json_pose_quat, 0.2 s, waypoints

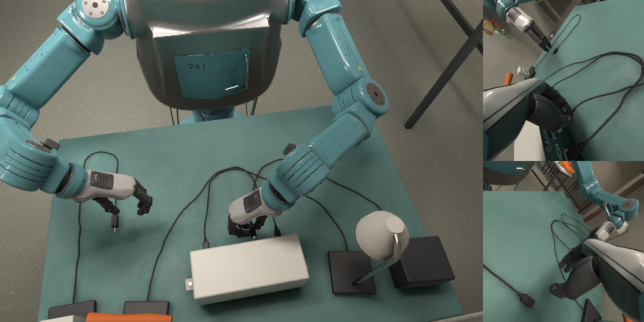R 525 -231 877, 14 0 -99, 0 100 0, 36, tips 15 21 125, 21 73 125, 4 73 125. L 600 25 853, 13 13 -98, -1 99 13, 8, tips 15 -37 124, 21 -59 125, 4 -60 125. Base. Camera 832 -52 1542, -50 10 -86, 17 99 2
{"right": {"position": [0.525, -0.231, 0.877], "rotation": [0.068, 0.000, 0.998, 0.002], "gripper": 0.036, "thumb": [0.015, 0.021, 0.125], "index": [0.021, 0.073, 0.125], "middle": [0.004, 0.073, 0.125]}, "left": {"position": [0.600, 0.025, 0.853], "rotation": [0.064, 0.000, 0.996, 0.067], "gripper": 0.008, "thumb": [0.015, -0.037, 0.124], "index": [0.021, -0.059, 0.125], "middle": [0.004, -0.060, 0.125]}, "base": [0.000, 0.000, 0.000]}

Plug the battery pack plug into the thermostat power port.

{"right": {"position": [0.515, -0.269, 0.867], "rotation": [0.065, -0.007, 0.998, 0.002]}, "left": {"position": [0.603, 0.025, 0.849], "rotation": [0.067, 0.000, 0.996, 0.066], "gripper": 0.000, "thumb": [0.017, -0.056, 0.117], "index": [0.021, -0.048, 0.121], "middle": [0.004, -0.054, 0.123]}}
